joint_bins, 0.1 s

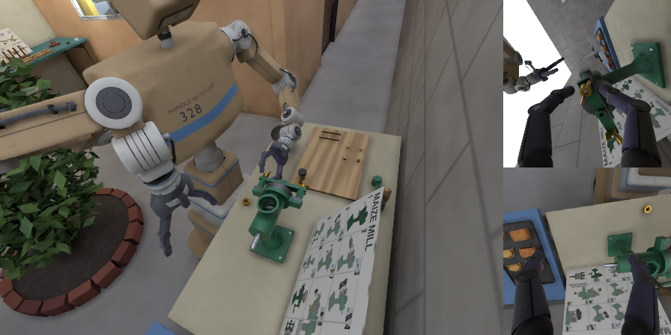R joints 134 47 -114 121 -84 28 69, 329 -319 299, 0 0 -100, 0 100 0, 126, tips 0 -74 146, 0 74 147. L joints 24 34 -62 99 -16 23 6, 324 -20 163, 16 -99 2, 42 5 -91, 38, tips 0 27 146, 0 -27 147. Torso joints 512. Base. Camera 656 -426 754, -48 50 -72, 81 58 -14

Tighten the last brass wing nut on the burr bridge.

128 128 128 128 128 128 128 255 128 128 128 128 128 128 128 129 128 129 128 128 128 77 128 128 128 128 128 128 128 128 128 128
